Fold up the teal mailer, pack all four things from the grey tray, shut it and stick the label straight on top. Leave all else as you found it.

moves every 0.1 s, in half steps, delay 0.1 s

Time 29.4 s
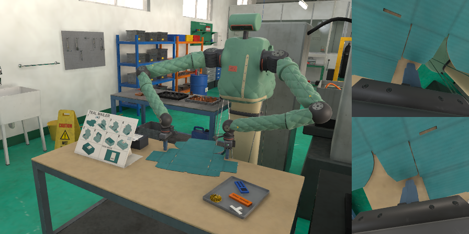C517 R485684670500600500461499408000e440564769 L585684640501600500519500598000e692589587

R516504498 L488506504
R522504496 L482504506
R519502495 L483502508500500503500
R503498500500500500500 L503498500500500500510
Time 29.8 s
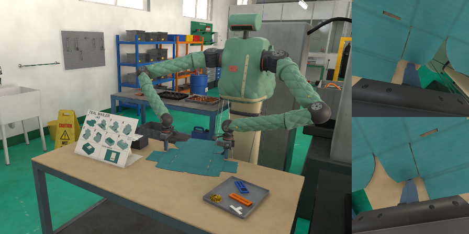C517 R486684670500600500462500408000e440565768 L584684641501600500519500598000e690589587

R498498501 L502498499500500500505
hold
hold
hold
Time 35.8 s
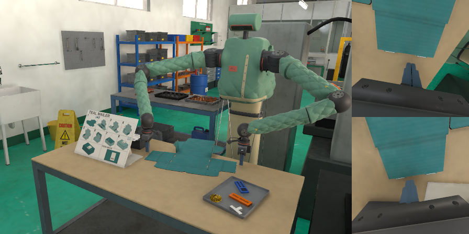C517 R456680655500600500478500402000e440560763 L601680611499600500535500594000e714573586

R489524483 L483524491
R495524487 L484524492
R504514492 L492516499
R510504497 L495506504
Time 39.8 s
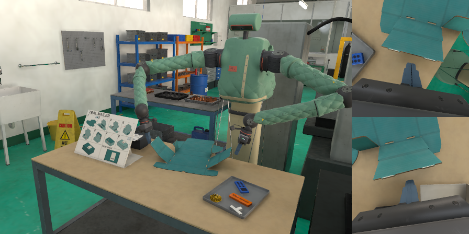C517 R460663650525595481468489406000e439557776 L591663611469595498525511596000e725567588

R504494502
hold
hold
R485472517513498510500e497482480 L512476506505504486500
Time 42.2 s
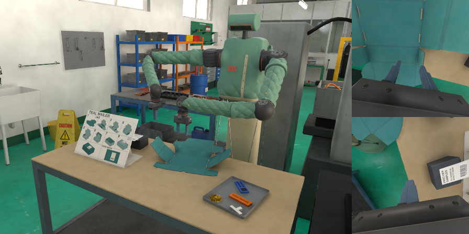C517 R465642712500600500445500417000e449539828 L511653663501600500410501543049e620591600

L479580509500484503496
L500588497e497538525
L504584499500500503500
L504550499
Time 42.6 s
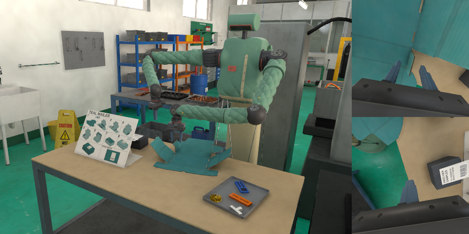C517 R465642712500600500445500417000e449540827 L503666666501600500404501528049e616600609

L504520502
hold
hold
hold
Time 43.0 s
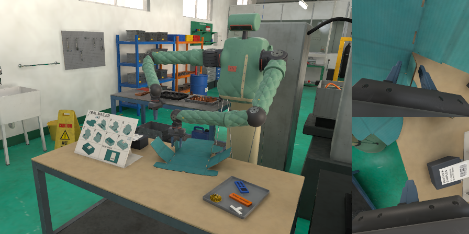C517 R465642712500600500445500417000e449540828 L504676666500600500404500529045e616603610

L503496500
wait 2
L503496500500500500460
L504496502500502500460
L504498502500502500460
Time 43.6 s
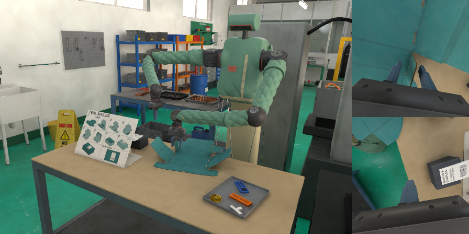C517 R465642712500600500445500417000e449540828 L504676666500600500404500529045e616603610

L504498502500500500476
hold
hold
hold
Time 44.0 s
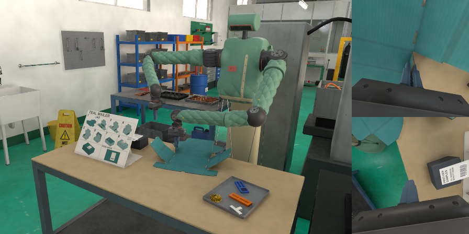C517 R465642712500600500445500417000e449540828 L504676666500600500404500529002e616603610

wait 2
L508496507500506500500
L514494515500512500500
L524494527500522500500
L533496535500530500500
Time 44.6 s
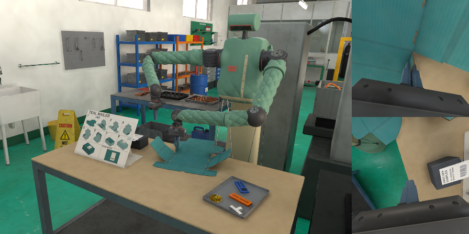C517 R465642712500600500445500417000e449540828 L505675667500600500405500533002e616602610

L544498540500538500500e501488492
L551496539500544500500
L555496538500548500500
L558496536500548500500
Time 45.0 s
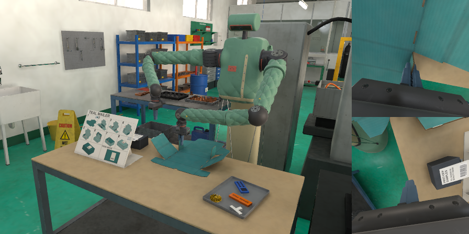C517 R465642712500600500445500417000e449540828 L513675675500600499417500556002e618600607

L559498530500546500500
L557498524500546500500
L558498518502546499500e509478483
L557496514502546499500e508472481
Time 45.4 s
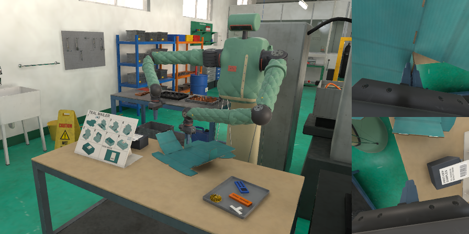C517 R465642712500600500445500417000e449540828 L524675681499600499440500580002e622598604

L556496510500548500500
L555498505500546500500
L553496499500546500500
L553496497500546500500
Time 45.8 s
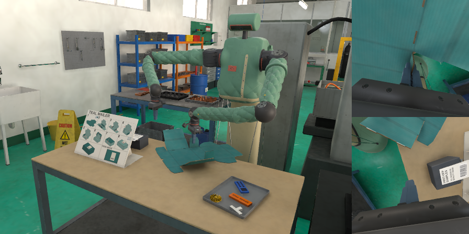C517 R465642712500600500445500417000e449539828 L535675683499600500471500596002e625592599

L551498493499548498500
L547498489499546498500e508464478
L543498484500546500500e510460477
L538496478500546500500
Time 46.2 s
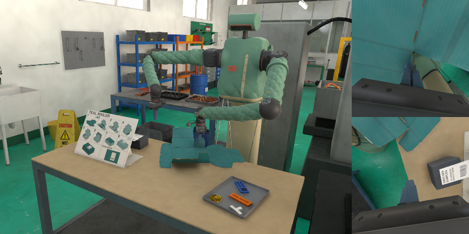C517 R466642712500600500445500417000e449539828 L545675681499600500504501600002e629586594

L535496473500546500500
L529496469500546500500
L524498463500544500500
L520498457499546498500
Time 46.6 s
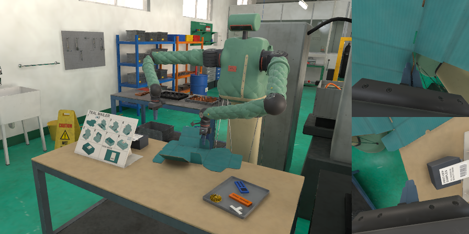C517 R465642712500600500445500417000e449540828 L552675676499600500537500593002e633578589

L513498452499546498500
L507496444500546500500e505448484
L499496437500546500500
L494496434500546500500
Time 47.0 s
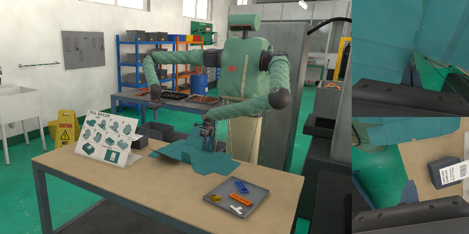C517 R465642712500600500445500417000e449540828 L554675666499600500565500576002e636569585

L491498431499546498500
L488496426499544498500
L487496419500544500500
L485496410498546501500e504460492
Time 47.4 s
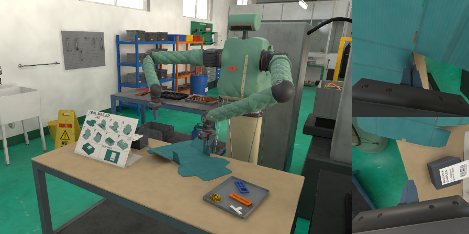C517 R465642712500600500445500417000e449540828 L552675652500600500587500550002e638559582

L486498404498546501500e507464492
L488496400498546501500e509468493
L490498399500544500500e511478494
L491496401500542500500e505480496
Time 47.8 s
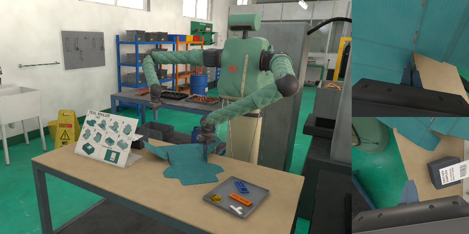C517 R465642711500600500445500417000e449539828 L549675632500600501598500519002e641551580

L490496399497542500500
L489496402498540501500
L489496402498540501500
L491496401498540501500e500502500
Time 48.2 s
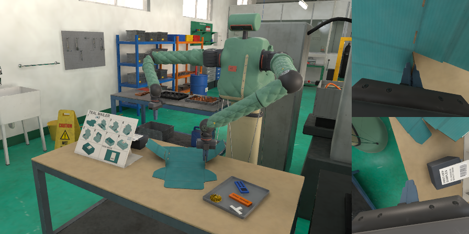C517 R465642711500600500445500417000e449539828 L546675612500600501599500488002e644547579

L491498401498540501500e496502501
L491496401498540501500
L495498412498536501500
L499496430497530500500
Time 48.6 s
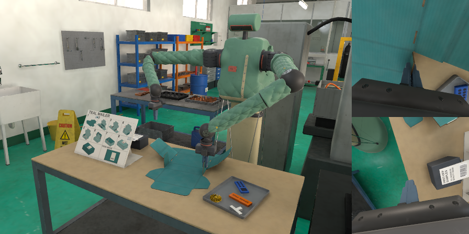C517 R465642712500600500445500417000e449540828 L543675591500600501592500460002e646546578

L499498450499522498500
L500496467500512500500
L502496486498506501500e488508504
Le485506504
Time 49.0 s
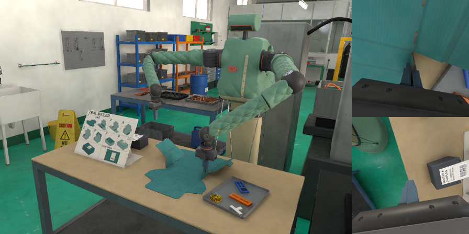C517 R465642711500600500445500417000e449540828 L543675580501600501584500446002e647548578

hold
hold
hold
R534504469500498500500 L506498501501500502523
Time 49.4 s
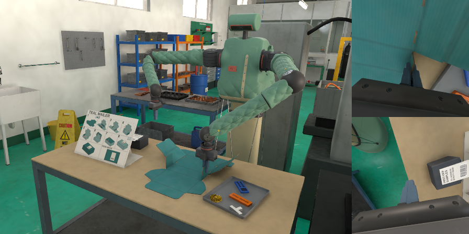C517 R465642712500600500445500417000e449539828 L543675579500600500583500445002e647547578

R563510438500494500500 L508498501501500502528
R581514419500492500500e459526382 L510492500
R577514420500494500500e465524380 L506476501
R578514421500494500500e470526377 L503438500
